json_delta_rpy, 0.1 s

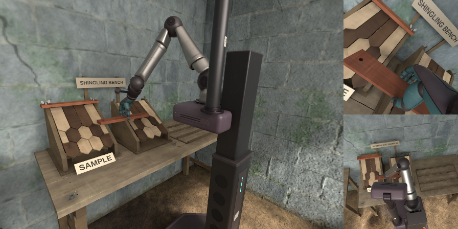R 498 211 994, -1 0 -100, 100 -1 -1, 52, tips 16 14 124, 21 81 125, 3 81 125, -13 81 121, -28 76 109. Base. Camera -386 706 1264, 68 -69 -25, -71 -71 4

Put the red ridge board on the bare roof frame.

{"arm": {"position": {"x": 16.8, "y": -12.6, "z": 11.9}, "grip": 0.38}}
